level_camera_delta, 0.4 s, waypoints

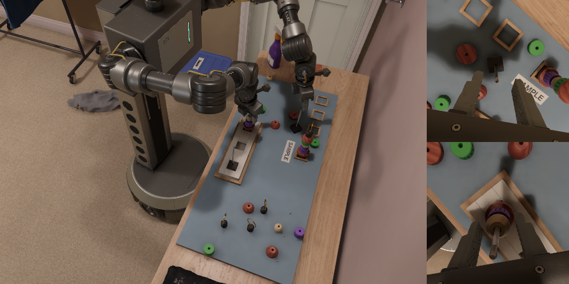R 149 1122 950, 14 98 15, 69 1 -72, 44. L 357 1054 962, 17 98 2, 6 0 -100, 40. Camera 1236, 0 81 59, 100 0 0

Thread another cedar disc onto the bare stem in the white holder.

R502493500500500500500 L500500500
